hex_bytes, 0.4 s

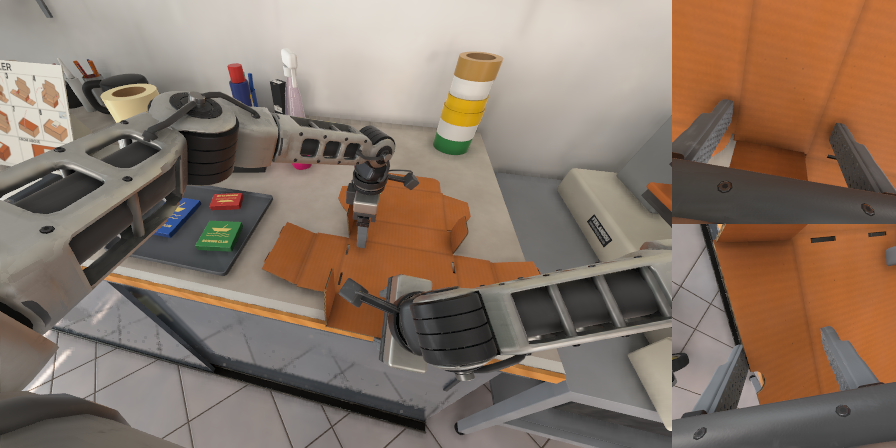R 81 420 190, -12 89 44, 19 -42 89, 67. L 69 444 425, 0 100 -1, -21 -1 -98, 90. Base. Head 14 46. Camera 460, 0 71 70, 100 0 0

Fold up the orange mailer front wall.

81CA0176FA9C7F78986708028057FC8008008002D7800800800800800
